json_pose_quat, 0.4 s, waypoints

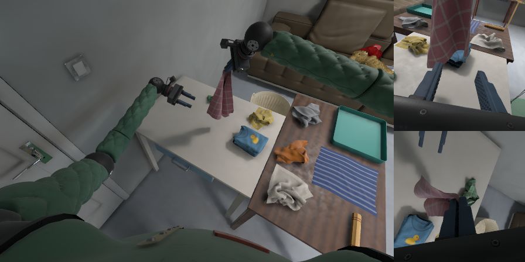R 817 -61 1239, 40 35 -85, 86 17 48, 2. L 824 106 1016, -21 -93 -29, -97 24 -7, 50. Base. Head 6 53. Camera 141 7 1688, 59 6 -81, 10 -100 0
{"right": {"position": [0.817, -0.061, 1.239], "rotation": [0.053, 0.583, 0.764, 0.272], "gripper": 0.002}, "left": {"position": [0.824, 0.106, 1.016], "rotation": [0.450, 0.478, -0.646, 0.388], "gripper": 0.050}, "base": [0.000, 0.000, 0.000], "head": [0.099, 0.929]}

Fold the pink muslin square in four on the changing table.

{"right": {"gripper": 0.005}, "left": {"position": [0.828, 0.105, 0.995], "rotation": [0.509, 0.467, -0.614, 0.383]}}
